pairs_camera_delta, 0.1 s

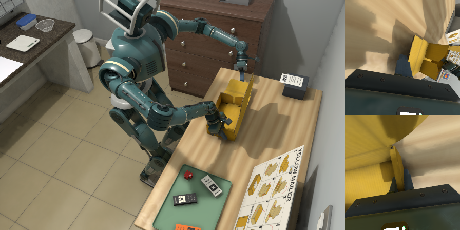R 263 103 1384, 50 65 57, -40 76 -51, 9. L 402 -183 1603, 3 100 8, -35 8 -93, 0. Base. Camera 1153, -8 -66 -75

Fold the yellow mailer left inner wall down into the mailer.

R: position x=+2 y=+5 z=+5 rotation rx=-0.6 ry=+1.6 rz=-1.1 grip=-9 | L: position x=-13 y=-1 z=-36 rotation rx=-1.5 ry=-0.6 rz=+0.7 grip=+15 | base forward=+0 left=+0 turn_left=+0.0
